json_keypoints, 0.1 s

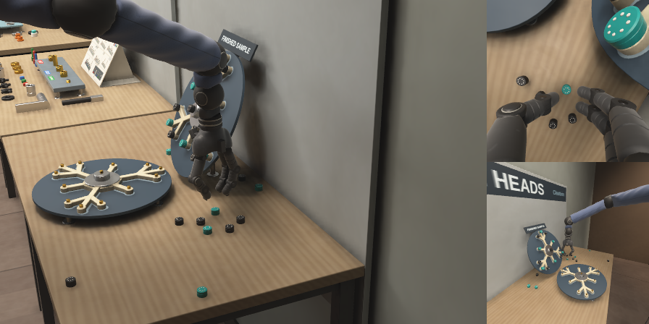R 637 -747 72, 3 -1 -100, 97 -24 3, 30, tips 0 -27 176, 15 26 178, -15 25 178. Base. Camera -593 -1781 822, 73 56 -39, 60 -80 -2
{"arm": {"points": [633.2, -746.3, 192.3, 612.4, -740.9, 71.6, 660.9, -753.0, 73.1], "thumb": [0.0, -26.9, 176.2], "index": [15.2, 25.8, 178.3], "middle": [-15.2, 25.4, 178.0]}, "base": [0.0, 0.0, 0.000]}

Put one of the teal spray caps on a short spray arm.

{"arm": {"points": [632.5, -745.0, 185.4, 612.1, -740.0, 64.6, 660.8, -752.2, 66.4], "thumb": [0.0, -27.4, 176.2], "index": [15.2, 25.3, 177.6], "middle": [-15.2, 25.6, 177.6]}}
